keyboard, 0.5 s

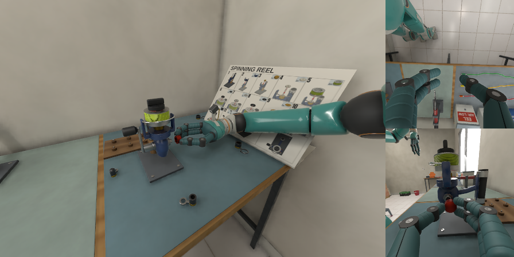R -32 189 324, -86 0 -51, -51 -1 86, 14, tips 0 -16 145, 12 15 146, -12 15 146. L -367 -61 -209, -1 100 1, -85 0 -52, 36, tips 0 27 145, 12 -25 146, -12 -26 147. Base. Head -46 26. Camera 272, 0 43 90, 100 0 0

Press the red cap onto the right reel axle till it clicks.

R> a22 w15 q4 x14 B -6 27 -4.1
